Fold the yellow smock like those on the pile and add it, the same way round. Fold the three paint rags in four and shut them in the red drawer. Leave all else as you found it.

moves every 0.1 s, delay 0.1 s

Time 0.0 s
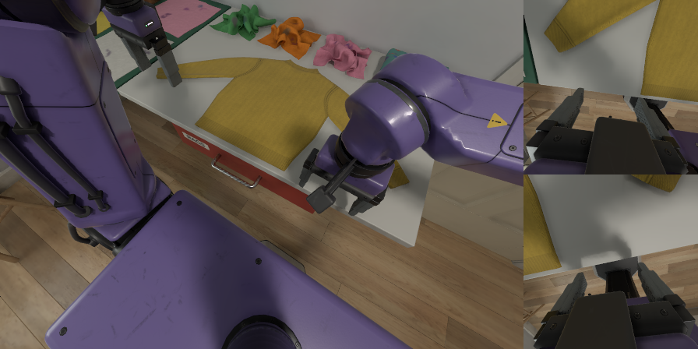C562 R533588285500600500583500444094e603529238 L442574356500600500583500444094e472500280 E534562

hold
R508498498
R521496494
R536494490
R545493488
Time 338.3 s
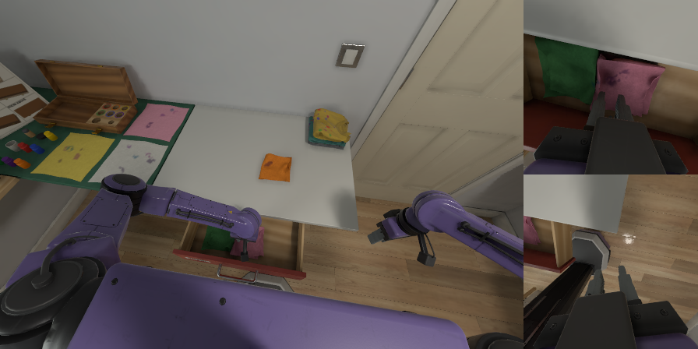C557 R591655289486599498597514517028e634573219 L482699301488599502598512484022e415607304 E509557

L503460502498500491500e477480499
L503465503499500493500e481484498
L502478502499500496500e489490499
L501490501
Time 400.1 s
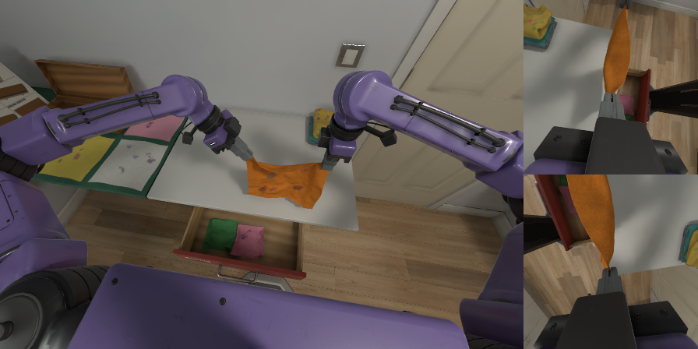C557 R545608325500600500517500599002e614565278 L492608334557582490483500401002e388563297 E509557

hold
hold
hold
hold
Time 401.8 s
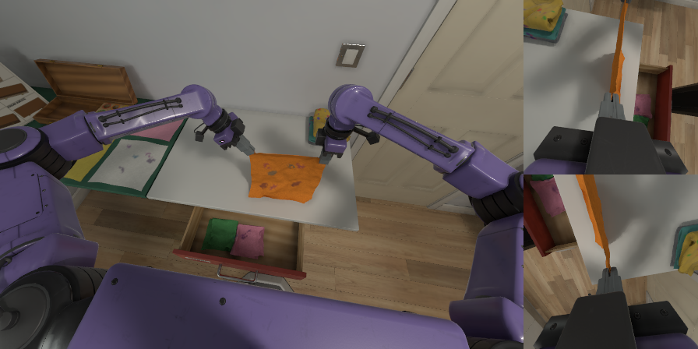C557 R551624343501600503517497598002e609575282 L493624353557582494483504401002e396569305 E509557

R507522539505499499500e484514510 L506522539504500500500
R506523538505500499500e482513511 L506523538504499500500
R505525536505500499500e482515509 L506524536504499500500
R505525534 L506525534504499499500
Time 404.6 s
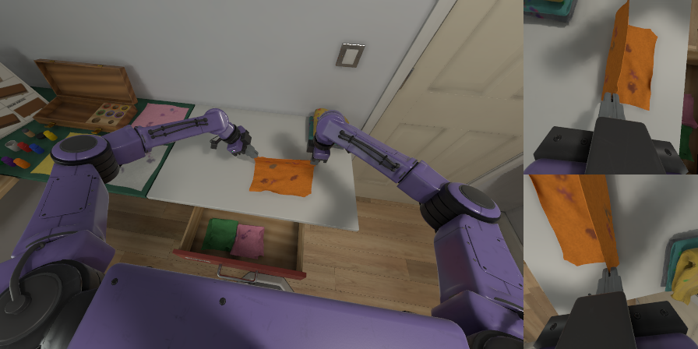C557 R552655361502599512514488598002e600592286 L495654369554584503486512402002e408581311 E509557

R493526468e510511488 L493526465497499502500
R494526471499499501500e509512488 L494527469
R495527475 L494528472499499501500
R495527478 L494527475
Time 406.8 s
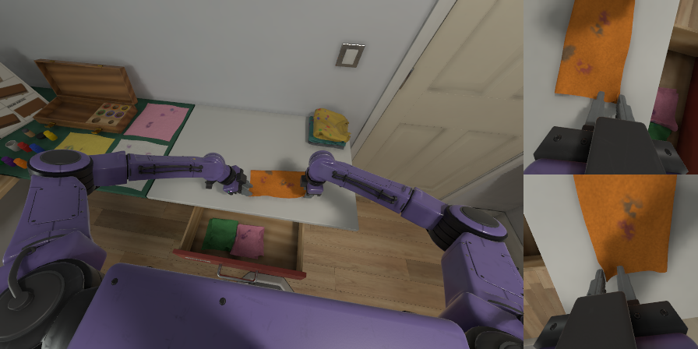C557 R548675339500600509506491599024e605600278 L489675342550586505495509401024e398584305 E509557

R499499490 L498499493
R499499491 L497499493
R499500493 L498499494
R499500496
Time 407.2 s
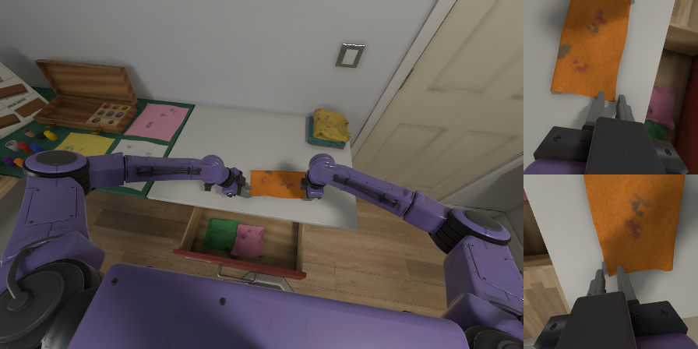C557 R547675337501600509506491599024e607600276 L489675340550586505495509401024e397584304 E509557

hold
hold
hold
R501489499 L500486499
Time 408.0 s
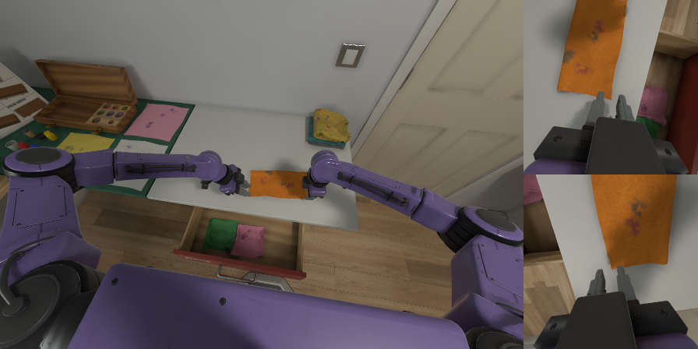C557 R547667334500600509505491599024e609597276 L488666338550586505496509400024e394580302 E509557

R506484496499507500500 L503488500494491507500
R508489494498511500500 L505492501493488508500e513492511
R511490493498513501500 L508493502492486509500e516492513
R513491491498514501500 L511494502492486509500
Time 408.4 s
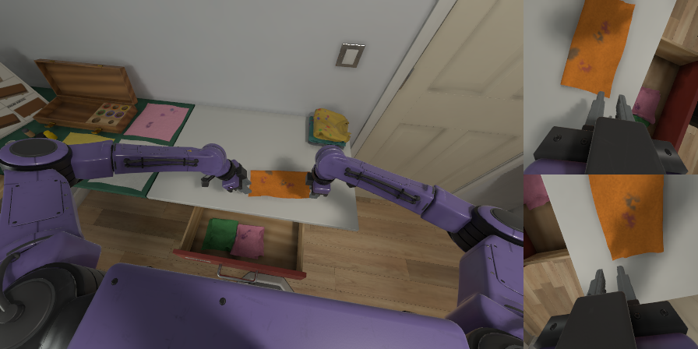C557 R550661332501600508515492599024e612594274 L489661338543590505508502400024e396576304 E509557

R516491490498515501500 L515494502491485510500
R519492488498515501500 L518495502491485510500
R521492488498516501500e514493486 L521495503491484510500
R523494487498516501500e515495483 L524496504491484510500
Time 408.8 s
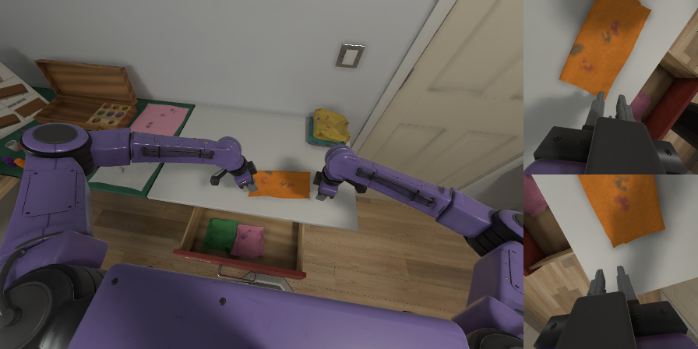C557 R556658329501600505533495594024e616591271 L495659339530595502527493404024e405572310 E509557

R523495486497517500500e514495483 L526496503491484511500
R525495484497517500500e515492481 L527497503491484511500
R525496484497517501500e515492479 L527498502491484511500
R525497483498517501500e514493478 L526499503492483510500
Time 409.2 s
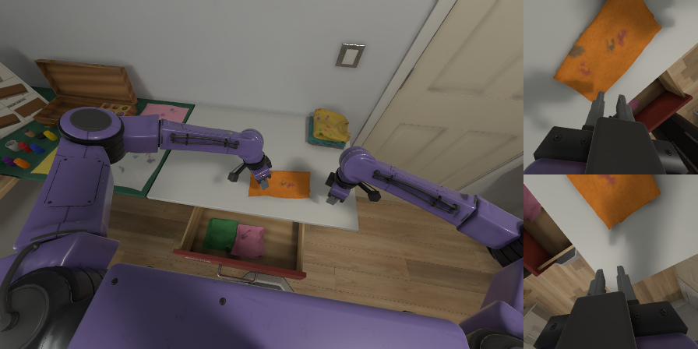C557 R563656324501600503551497586024e622589264 L503658340519598496545488411024e420569317 E509557

R523499483498517501500 L526499503494482509500
R522499482498517501500 L526500504498481506500
R521500482498517502503 L527500504502480504503
R521499481498516502500 L528500504504479502500e529496500
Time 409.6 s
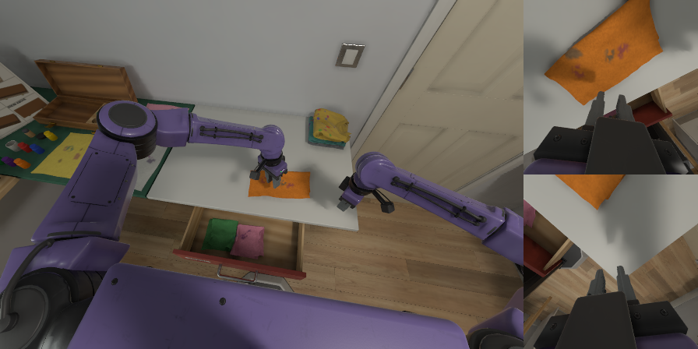C557 R573655317499600500570500571025e627586256 L514658341508599492568488427024e436568319 E509557

R520500480498516502500 L528501503505479502503e530497499
R520500479498516502500 L528502503505480502500e531499498
R519500479498515503500 L529502504505481502500
R519500478498515503500 L528503504505482502500
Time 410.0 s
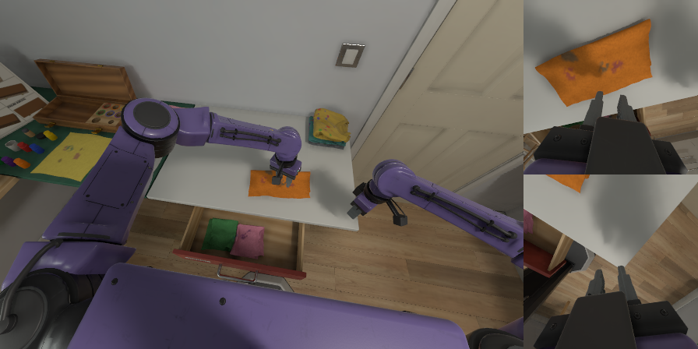C557 R580655309496600498583504555027e631583246 L524658343506600499585494447029e448566319 E509557

R517500478499514502503 L527503503504482502503
R517500479499514502500 L526503503504483502500
R516500479499512502500 L526503503504484502500
R515500480498512502500 L524504502504485502500
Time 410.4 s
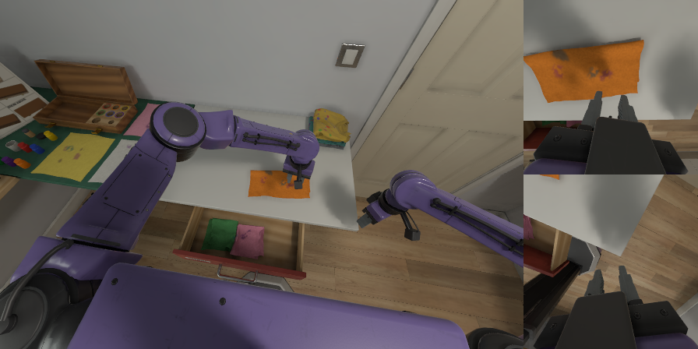C557 R587655302493600498592507539030e633579235 L534659344503600505595499468032e461566316 E509557

R514500481498511501500 L523504502504486502500e528509489
R513500483499510501500 L521504502503487501500e525511490
R512499484499509501500 L520504501503489501500e523512489
R508499490499506501500 L513502501502492500500
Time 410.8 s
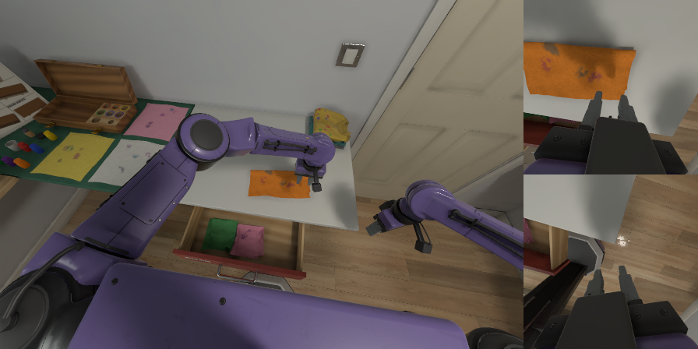C557 R592655295491600498596509526030e634575226 L542661345499600509599503485032e471570312 E509557

R503500495
hold
R499500500500500500500
hold
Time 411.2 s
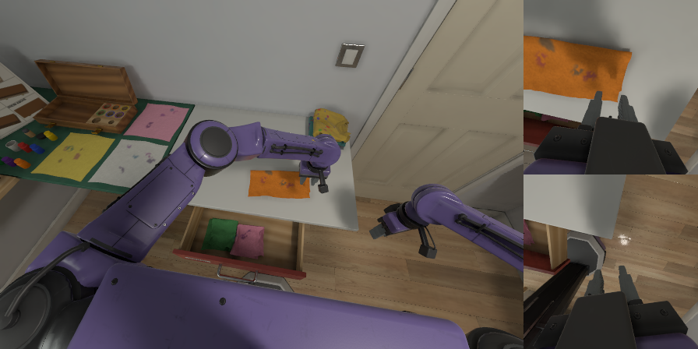C557 R593655293490599497597510522030e634574223 L545661345498599511599503490032e475571310 E509557

hold
hold
hold
L504506504502500500503
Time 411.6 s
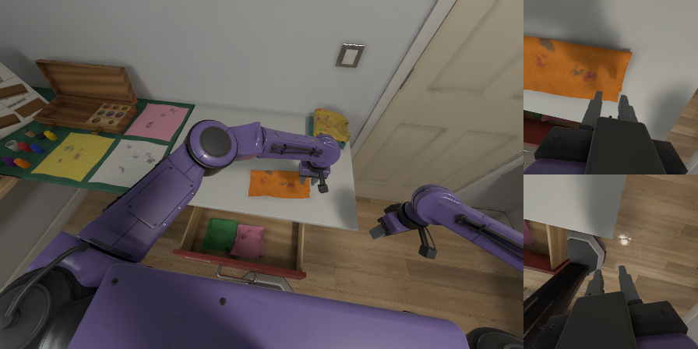C557 R593655293490599498597510522030e634574223 L545661345498599511599503490032e475571311 E509557

L507513508504499500500
L510521510507498500500
L510524510508498500500
L508526508508498499500e512523490
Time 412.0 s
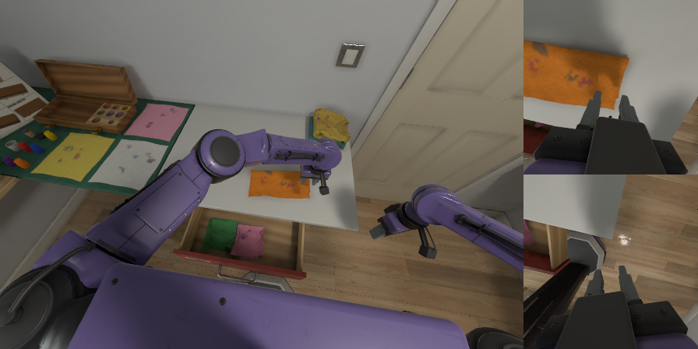C557 R593655293490599498597510522030e634574223 L548667348498599516600503492035e479575308 E509557

L505526507508498499500e507525491
L502525504
L501522501
R500500500 L500514500
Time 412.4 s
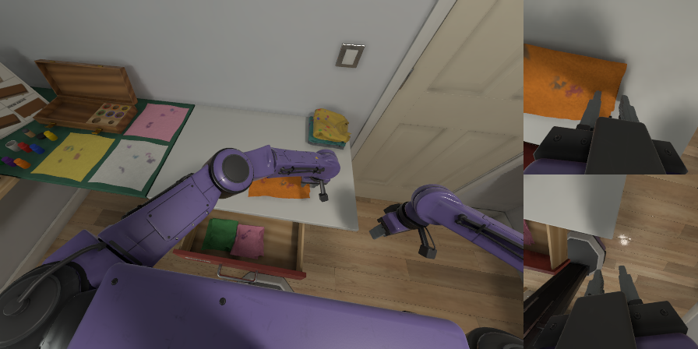C557 R593655293490599498597510522030e634574223 L549675350498597523600503494035e483584304 E509557

L500507500
L499503500
L498503500500500500493
L497503500
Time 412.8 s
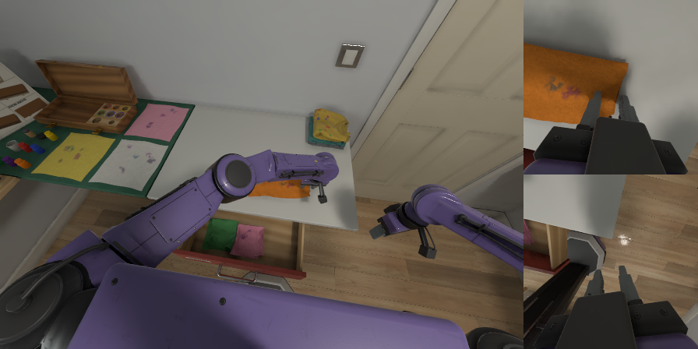C557 R593655293490599498597510522030e634574223 L549678350498597524600503494034e484587303 E509557

L497503500500500500493
L497503500
L497503500500500499490
L496503500
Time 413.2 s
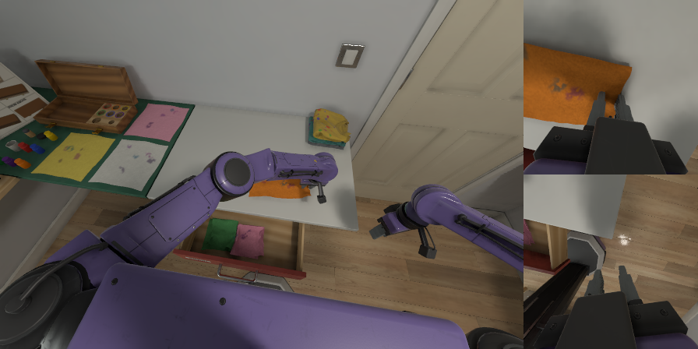C557 R593655293490599498597510522030e634574223 L548678350498597524600504494013e483586304 E509557

L496503500500500500497
L496503500
L497503500500500500497
L497503500
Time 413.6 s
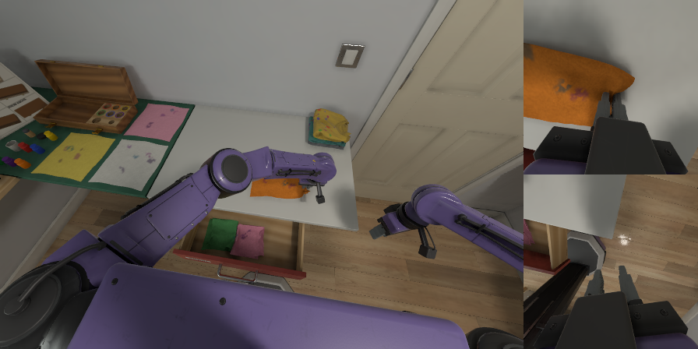C557 R593655293490599498597510522030e634574223 L547678350498597525600503494009e482585305 E509557

L497503500
hold
hold
L498503500500500500490
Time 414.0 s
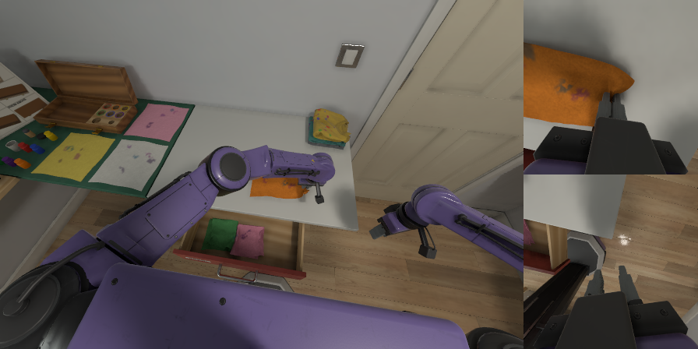C557 R593655293490599498597510522030e634574223 L547678350499597525600503494006e481584306 E509557

hold
hold
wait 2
L496497500499500499500
L494490501498500498500
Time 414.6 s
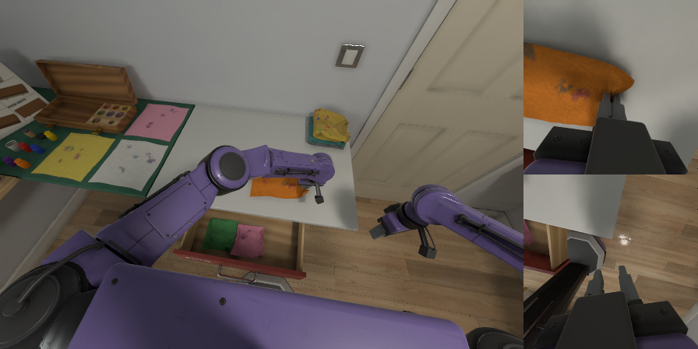C557 R593655293490599498597510522030e634574223 L547678350499597525600503494005e481584306 E509557

L492483501497500496500
L490479501497500495500
L488477500497501495500e474479516
L486477500497501495500
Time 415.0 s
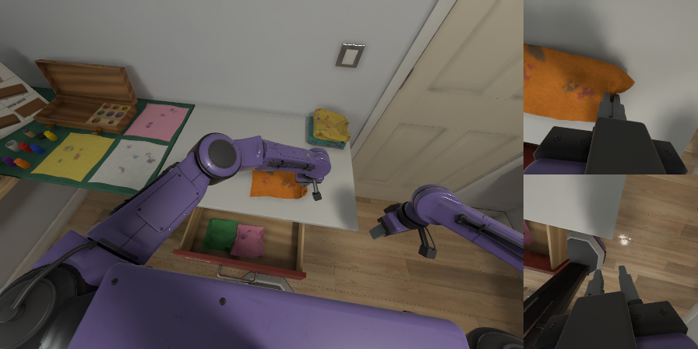C557 R593655293490599498597510522030e634574222 L544673350503597522600498494005e475577310 E509557

L483477500496501495500
L480477501496501494500
L478478501496501494500
L476480501497501494500
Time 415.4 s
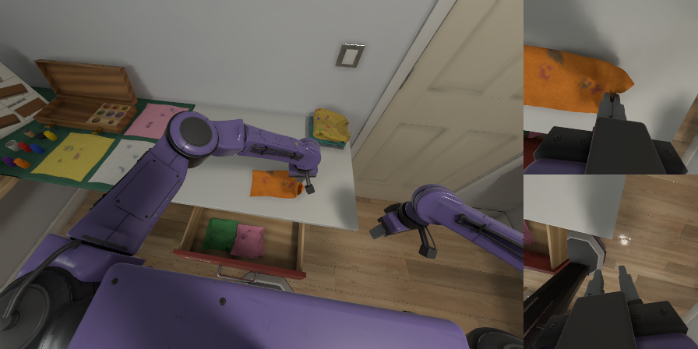C557 R593655293490599498597510522030e634574223 L538664350510598519599492493005e464569315 E509557

L473482501497501494500e459485507
L471484501496501494500e458490506
L469488501496501493500e456493504
L468492501496501493500e457497502
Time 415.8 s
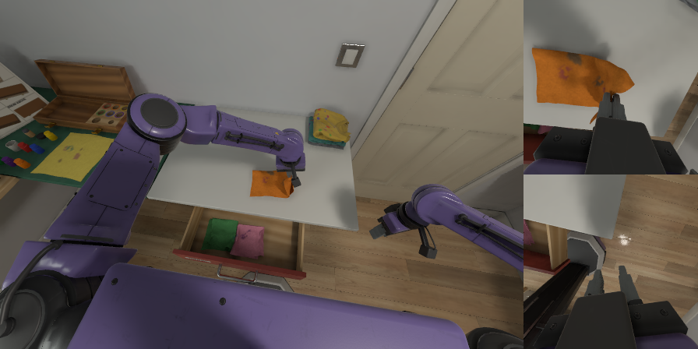C557 R593655293490599498597511522030e634574223 L530658351517597515599484493005e450563318 E509557

L468496501496501493500e457501500
L468499501496501494500e459503498
L469503501496501494500e462508497
L470507501496501494500
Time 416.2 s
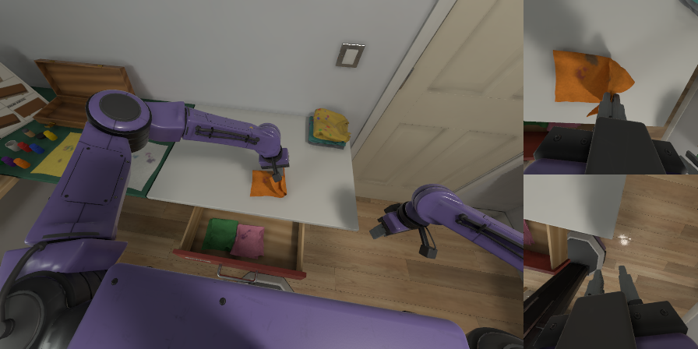C557 R593655293490599498597510522030e634574223 L517655351526596510596475492005e434562319 E509557

L472511501496501493500
L473514501496500493500
L476516501497500494500
L478518501497501494500
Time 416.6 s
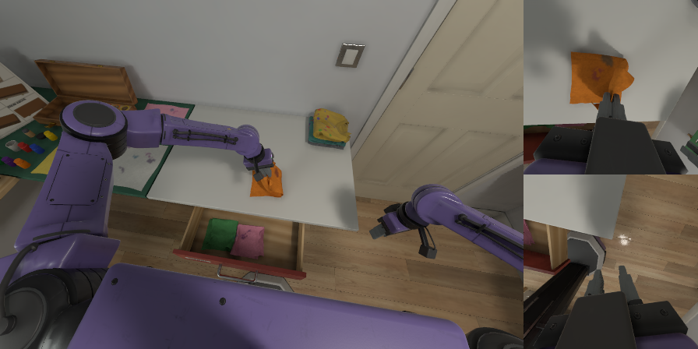C557 R593655293490599498597510522030e634574223 L507658352534594505594466493005e422566317 E509557

L481519501497501494500
L483520501497501494500
L487520500497500495500
L489519500498500495500e489521494
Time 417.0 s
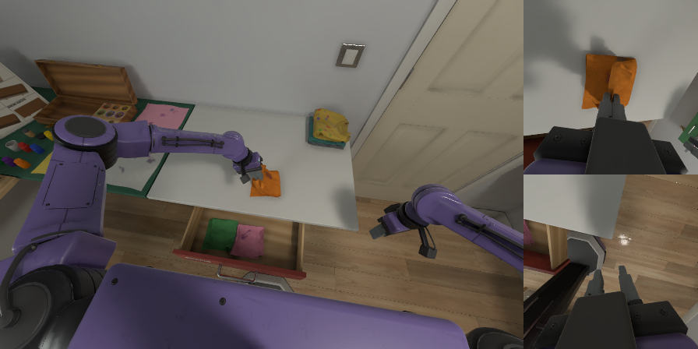C557 R593655293490599498597510522030e634574223 L500664352540592501591460493005e414573315 E509557

L491518500498500495500
L493517500498501496500
L496511500
L499505500499500499500
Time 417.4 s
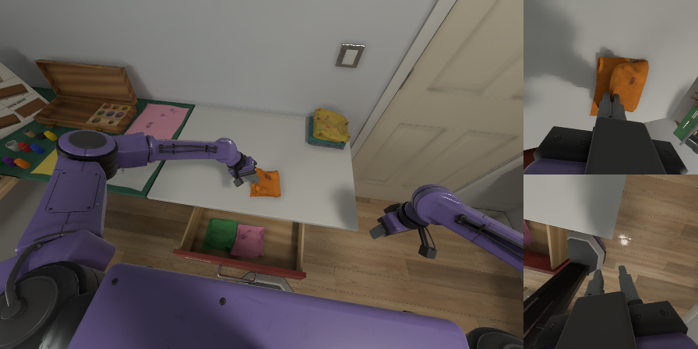C557 R593655293490599498597510522030e634574223 L496672352546589498589454494005e411580313 E509557

hold
hold
hold
hold
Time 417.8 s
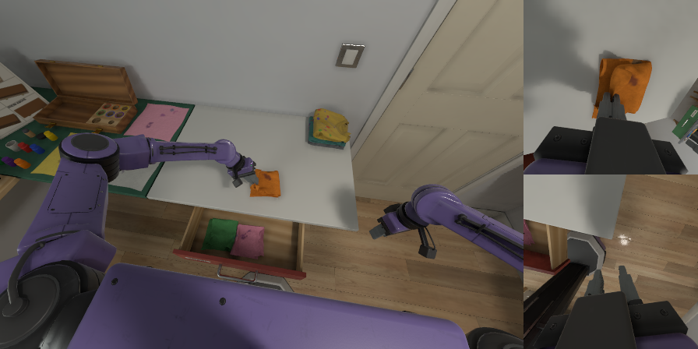C557 R593655293490599498597510522030e634574223 L495674352547588497588453495005e411581313 E509557

hold
L499500498
L499500496
L499501494
L499501494500500500510
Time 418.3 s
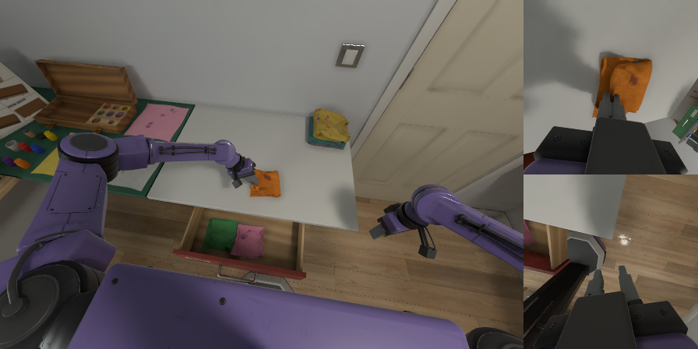C557 R593655293490599498597510522030e634574223 L495674351547588497588453495005e411581312 E509557

L497500496
L495499498500500500514
L491499499
L488500499
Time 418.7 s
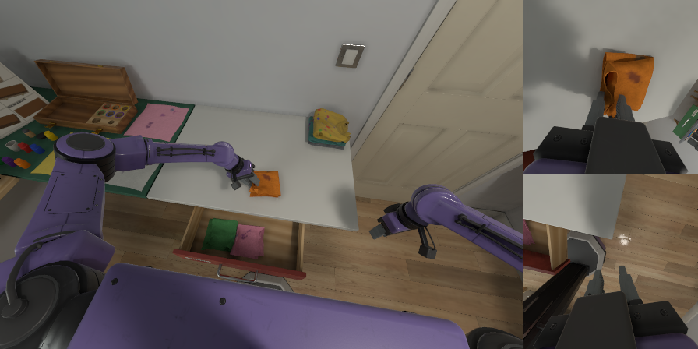C557 R593655293490599498597510522030e634574223 L494674350547588497588453495024e410580312 E509557

L485500499
L484499499
L484499499
L486497499
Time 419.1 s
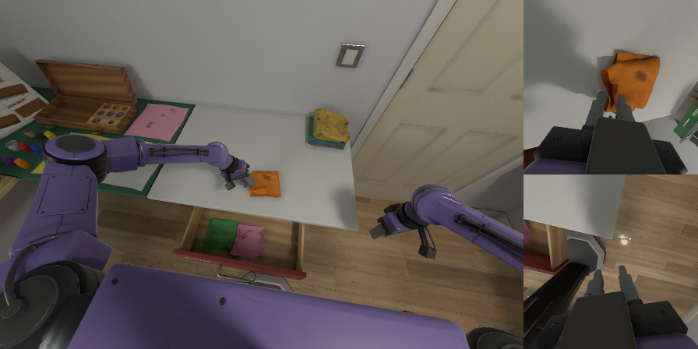C557 R593655293490599498597510522030e634574223 L489674350547588497588453495024e406580310 E509557

L487489499e486497492
L488479500
L490473501500500503500
L492471501500500507500
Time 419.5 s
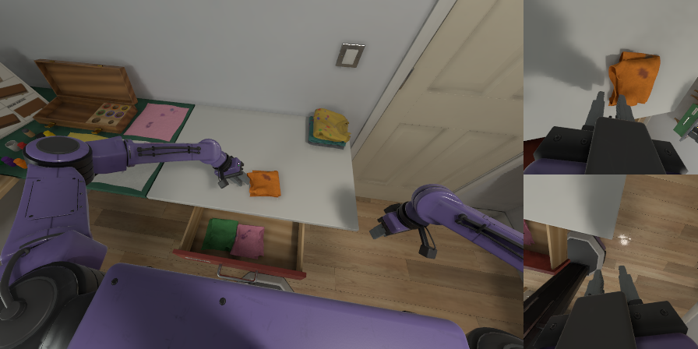C557 R593655293490599498597510522030e634574223 L484668350547588497588453495024e401578308 E509557

L495475500501501512500
L497479500501500516500
L499485501501500518500
L500489502501500516500e521481511
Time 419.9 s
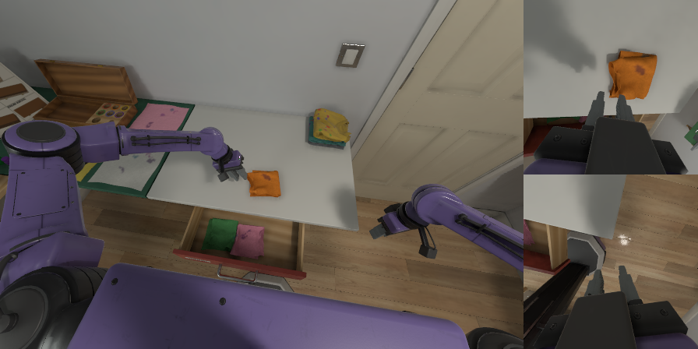C557 R593655293490599498597510522030e634574223 L482659350533594498594467494024e402569309 E509557

L501494501500500511500e516490508
L500498500500500505500
L500499500
hold
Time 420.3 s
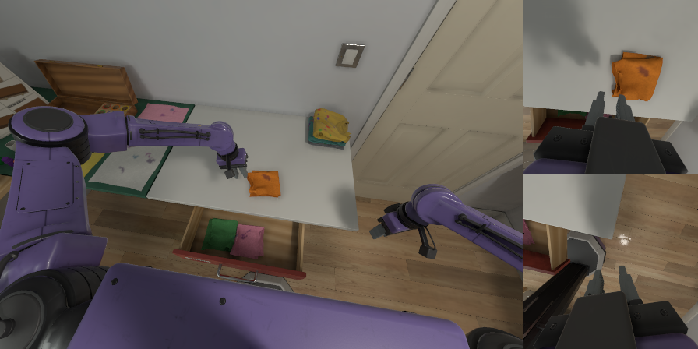C557 R593655293490599498597510522030e634574223 L482658350521598499598479494024e407564311 E509557

hold
hold
hold
hold
L501501499
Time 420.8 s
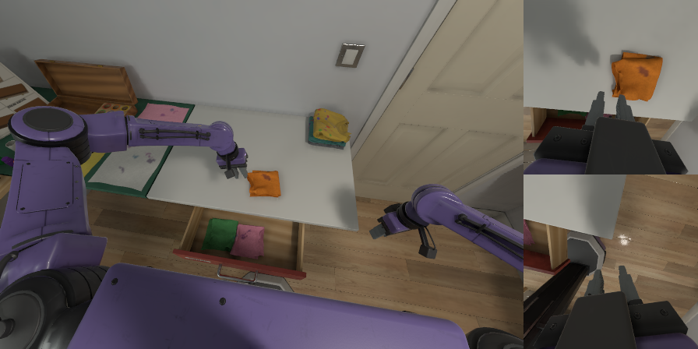C557 R593655293490599498597510522030e634574223 L482657350521598499598479494024e407564311 E509557

hold
hold
hold
L505503501500500501505
L510508503500500503513
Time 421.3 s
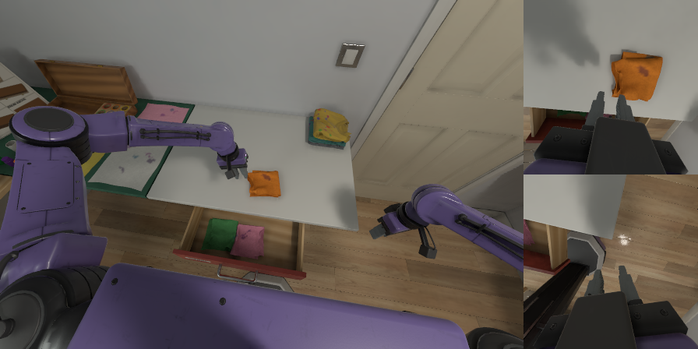C557 R593655293490599498597510522030e634574223 L482658350521598499598479494024e408564312 E509557

L514513504500500505500
L515515504500500506509
L515518504500499506500
L513520504501499506500
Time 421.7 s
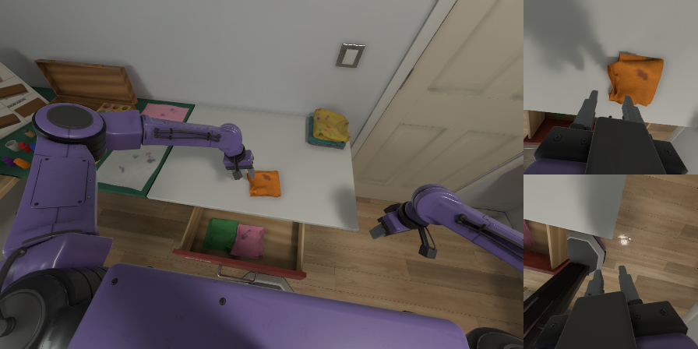C557 R593655293490599498597510522030e634574223 L487662351516599499599484494046e415565315 E509557

L511522503501499505500e525513508
L509523502e519516506
L506524502500500501500e513516503
L503523501e510514502
